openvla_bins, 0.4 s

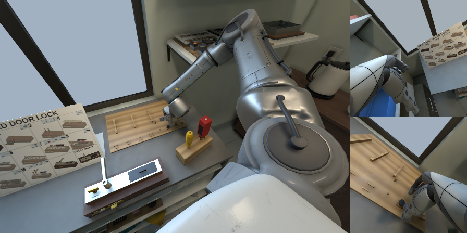R -39 35 814, 0 69 72, -41 -66 63, 16, tips 16 28 122, 17 74 124, 7 47 80, -10 43 71. L -620 229 51, 0 70 72, 63 56 -54, 104, tips 9 10 133, 25 -112 135, 7 -113 135, -11 -113 131. Base. Head -39 46. Camera 663, 0 -70 -72

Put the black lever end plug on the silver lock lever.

127 132 132 128 128 128 40 128 128 128 128 128 128 128 128 128 128 128 128 128 128 128 128 128 128 255 128 128 128 128 128 128 128 128 128 128 128 128 128 128 128 128 128
